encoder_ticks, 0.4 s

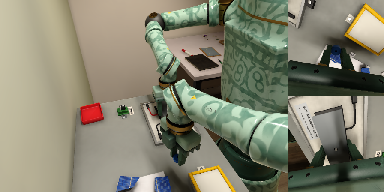R joints 92 24 -104 114 -132 93 -30, 389 -64 45, 1 -1 -100, 100 7 0, 54. L joints 102 48 -106 118 112 -91 118, 431 202 94, 0 0 -100, -36 93 0, 25. Torso joints 291. Base. Camera 562 556 576, -11 -81 -57, -98 17 -6
3092,2319,862,3344,550,3107,1712,54,3203,2597,844,3388,3319,1009,3395,25,291,0,0,2048

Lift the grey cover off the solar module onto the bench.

3105,2321,870,3353,561,3117,1711,50,3203,2598,844,3388,3319,1009,3395,16,291,0,0,2048
